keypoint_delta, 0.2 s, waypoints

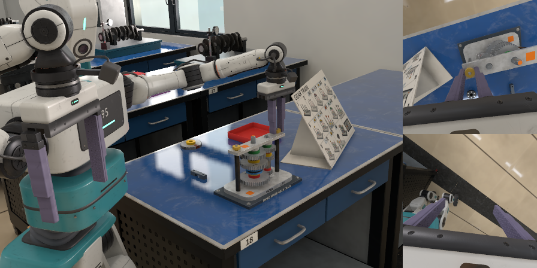R -219 333 675, 0 100 0, -34 0 -94, 128. L 221 547 1508, 0 100 0, -81 0 -58, 25. Base. Camera 731, -2 34 94, 100 6 0

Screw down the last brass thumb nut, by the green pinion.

R499501499 L500499499505500512494500487 B499500500
